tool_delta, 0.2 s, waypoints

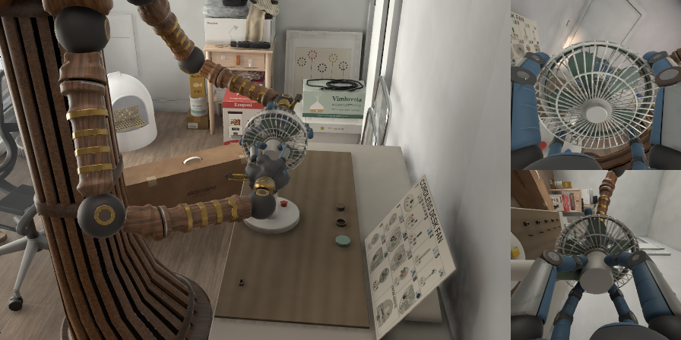R 49 828 1464, 13 2 99, 71 -70 -8, 50, tips 0 -33 177, 35 0 178, -1 36 177, -35 0 177. L 66 829 1573, -14 -1 -99, -18 -98 3, 195, tips 0 115 175, 113 0 175, -1 -112 176, -114 1 175. Base. Camera 1886, 0 52 86, 100 0 0

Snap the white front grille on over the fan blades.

R501499514500500500485t500527485i457500474m501459476r540500476 L498499516500500500497t500468508i448500509m501551509r552499509 B500500500
